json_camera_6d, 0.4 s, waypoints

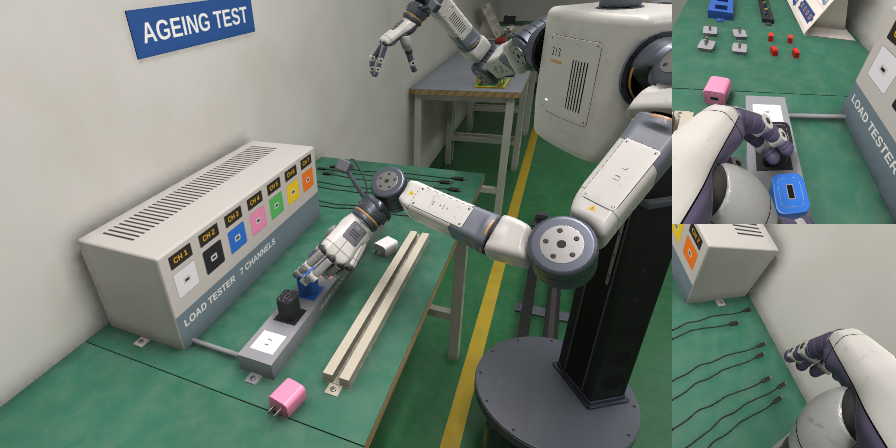R 171 -451 1330, 7 87 49, -99 14 -10, 96, tips 15 -12 123, 21 106 124, 4 106 125, -13 107 122, -28 104 102. L -55 81 899, -64 54 54, 28 -49 82, 56, tips 15 -11 125, 24 -82 126, 6 -82 125, -10 -40 65, -22 -39 57. Base. Camera 608, -7 -87 -49
{"right": {"position": [0.171, -0.451, 1.330], "rotation": [0.157, 0.471, -0.868, -0.985, 0.136, -0.104], "gripper": 0.096, "thumb": [0.015, -0.012, 0.123], "index": [0.021, 0.106, 0.124], "middle": [0.004, 0.106, 0.125], "ring": [-0.013, 0.107, 0.122], "little": [-0.028, 0.104, 0.102]}, "left": {"position": [-0.055, 0.081, 0.899], "rotation": [-0.715, -0.680, -0.164, 0.281, -0.494, 0.823], "gripper": 0.056, "thumb": [0.015, -0.011, 0.125], "index": [0.024, -0.082, 0.126], "middle": [0.006, -0.082, 0.125], "ring": [-0.010, -0.040, 0.065], "little": [-0.022, -0.039, 0.057]}, "base": [0.000, 0.000, 0.000]}

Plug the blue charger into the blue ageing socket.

{"right": {"position": [0.171, -0.451, 1.330], "rotation": [0.157, 0.471, -0.868, -0.985, 0.136, -0.104], "gripper": 0.096, "thumb": [0.015, -0.012, 0.123], "index": [0.021, 0.106, 0.124], "middle": [0.004, 0.106, 0.125], "ring": [-0.013, 0.107, 0.122], "little": [-0.028, 0.104, 0.102]}, "left": {"position": [-0.056, 0.073, 0.895], "rotation": [-0.797, -0.598, -0.087, 0.280, -0.494, 0.823], "gripper": 0.055, "thumb": [0.015, -0.012, 0.125], "index": [0.024, -0.082, 0.125], "middle": [0.006, -0.082, 0.125], "ring": [-0.010, -0.040, 0.065], "little": [-0.022, -0.039, 0.059]}, "base": [0.000, 0.000, 0.000]}
